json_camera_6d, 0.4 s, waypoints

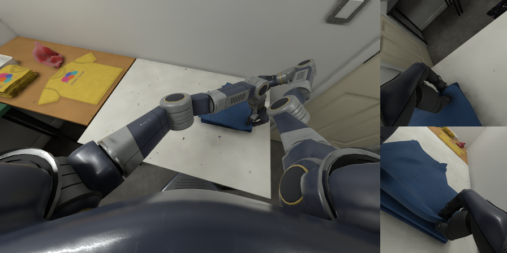R 359 -183 728, -15 41 90, -95 -30 -2, 3, tips 16 32 125, 21 51 126, 5 51 126, -13 48 122, -28 49 110. L 308 -13 643, -15 41 90, -95 -30 -2, 2, tips 16 -33 125, 21 -51 126, 8 -49 127, -13 -48 122, -28 -49 109. Base. Head 0 63. Camera 1424, 0 -45 -89
{"right": {"position": [0.359, -0.183, 0.728], "rotation": [-0.262, 0.861, -0.436, -0.953, -0.303, -0.025], "gripper": 0.003, "thumb": [0.016, 0.032, 0.125], "index": [0.021, 0.051, 0.126], "middle": [0.005, 0.051, 0.126], "ring": [-0.013, 0.048, 0.122], "little": [-0.028, 0.049, 0.110]}, "left": {"position": [0.308, -0.013, 0.643], "rotation": [-0.261, 0.861, -0.436, -0.953, -0.301, -0.023], "gripper": 0.002, "thumb": [0.016, -0.033, 0.125], "index": [0.021, -0.051, 0.126], "middle": [0.008, -0.049, 0.127], "ring": [-0.013, -0.048, 0.122], "little": [-0.028, -0.049, 0.109]}, "base": [0.000, 0.000, 0.000], "head": [0.000, 1.099]}

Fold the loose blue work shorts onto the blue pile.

{"right": {"position": [0.365, -0.181, 0.727], "rotation": [-0.261, 0.860, -0.439, -0.958, -0.288, 0.007], "gripper": 0.000, "thumb": [0.016, 0.037, 0.121], "index": [0.021, 0.057, 0.125], "middle": [0.004, 0.063, 0.126], "ring": [-0.013, 0.064, 0.123], "little": [-0.030, 0.066, 0.110]}, "left": {"position": [0.313, -0.012, 0.641], "rotation": [-0.262, 0.861, -0.435, -0.958, -0.287, 0.008], "gripper": 0.000, "thumb": [0.016, -0.038, 0.122], "index": [0.022, -0.058, 0.125], "middle": [0.004, -0.059, 0.125], "ring": [-0.014, -0.061, 0.122], "little": [-0.030, -0.063, 0.110]}, "base": [0.000, 0.000, 0.000], "head": [0.000, 1.099]}
